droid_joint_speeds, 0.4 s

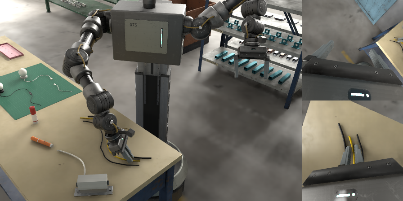R joints 84 2 -110 54 -47 22 -122, 625 24 870, -2 46 -89, 100 4 0, 13. L joints 27 134 -29 144 -35 -2 -40, 356 491 1172, 60 6 -80, 9 -100 -1, 110. Torso joints 769. Camera 1527 261 1784, -82 -14 -56, -17 99 1

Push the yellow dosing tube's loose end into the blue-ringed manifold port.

[-0.02, -0.01, -0.01, -0.04, 0.01, 0.01, -0.01, 0.88, 0.00, 0.00, 0.00, -0.01, 0.00, 0.00, 0.00, 0.00, 0.000]
